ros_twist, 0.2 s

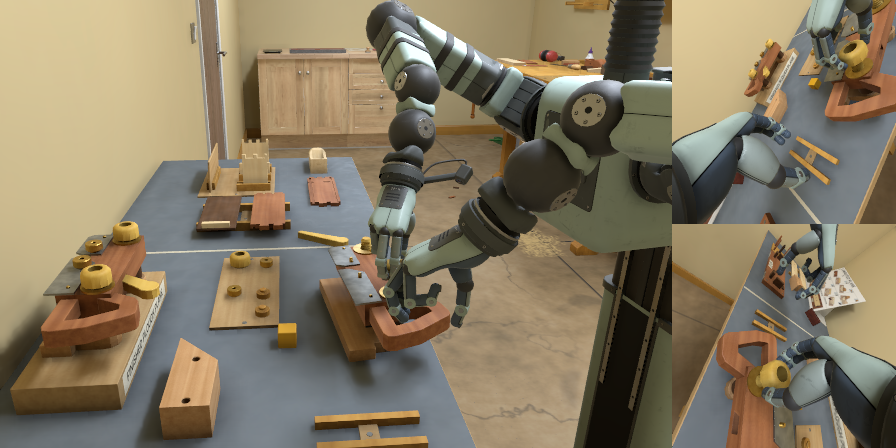R 412 34 989, 0 0 -100, 60 80 0, 32, tips 13 17 104, 20 63 105, 5 62 105, -9 36 46. L 435 216 1019, 0 -1 -100, -87 49 0, 46, tips 13 -10 105, 20 -69 106, 5 -68 105, -9 -34 55. Base. Camera 675 746 1357, -22 -90 -37, -97 24 0

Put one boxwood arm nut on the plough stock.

right_twist: {linear: {x: 0.001, y: 0.000, z: -0.036}, angular: {x: 0.00, y: 0.00, z: 0.00}}
right_gripper: {position: 0.018}
right_thumb: {thumb_x: 0.000, thumb_y: 0.000, thumb_z: 0.000}
right_index: {index_x: 0.000, index_y: 0.000, index_z: 0.000}
right_middle: {middle_x: 0.000, middle_y: 0.000, middle_z: 0.000}
right_ring: {ring_x: 0.000, ring_y: 0.000, ring_z: 0.000}
left_twist: {linear: {x: 0.000, y: 0.000, z: 0.000}, angular: {x: 0.00, y: 0.00, z: 0.00}}
left_gripper: {position: 0.047}
left_thumb: {thumb_x: 0.000, thumb_y: 0.000, thumb_z: 0.000}
left_index: {index_x: 0.000, index_y: 0.000, index_z: 0.000}
left_middle: {middle_x: 0.000, middle_y: 0.000, middle_z: 0.000}
left_ring: {ring_x: 0.000, ring_y: 0.000, ring_z: 0.000}
cmd_vel: {linear: {x: 0.000, y: 0.000}, angular: {z: 0.00}}
